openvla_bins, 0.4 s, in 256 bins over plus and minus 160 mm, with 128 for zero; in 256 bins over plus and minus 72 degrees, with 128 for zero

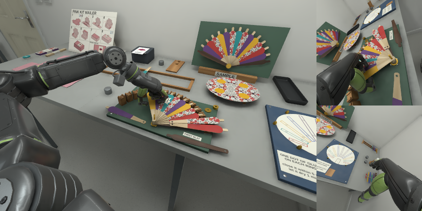R 557 46 83, 0 77 64, 58 -52 63, 96, tips 15 -12 123, 21 106 124, 4 106 125, -13 107 122, -28 104 102. L -21 -2 559, 5 76 64, -99 11 -5, 21, tips 17 -22 106, 17 -72 108, 7 -43 74, -10 -40 66, -21 -39 60. Base. Head 35 40. Camera 1251, 0 -77 -64

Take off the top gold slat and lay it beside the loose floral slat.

128 128 128 128 128 128 255 128 128 128 128 128 128 128 128 128 128 128 128 128 128 128 128 128 128 128 128 128 36 128 124 128 128 132 128 128 128 128 128 128 128 128 128 128 128 128 128 128 128
